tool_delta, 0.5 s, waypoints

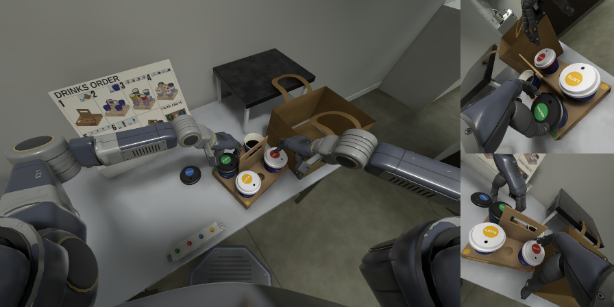R 198 518 313, 0 100 0, -47 0 88, 96, tips 15 -12 123, 24 106 124, 7 106 125, -10 40 66, -21 39 60. L -14 570 362, -1 100 0, -86 0 -51, 64, tips 15 -8 124, 23 -87 125, 7 -88 125, -10 -40 66, -21 -39 60. Base. Head 0 56. Camera 720, 0 83 56, 100 0 0

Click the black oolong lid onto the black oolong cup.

R500501499t499501500i500500500r500500500l500500500 L502499506501501500487t500491500i500507500m499507500r500500500l500500499 B501499500
